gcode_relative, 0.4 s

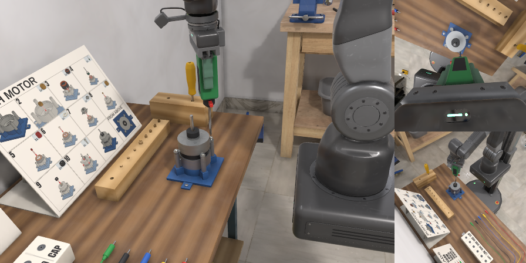R 391 -73 246, 0 0 -100, 44 -90 0, 42. Camera 178 674 579, 27 -81 -52, -96 -27 -7

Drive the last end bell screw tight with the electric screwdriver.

G91 G1 X-1.4 Y0.3 Z-10.9 A0.0 B0.0 C0.0 S31.6
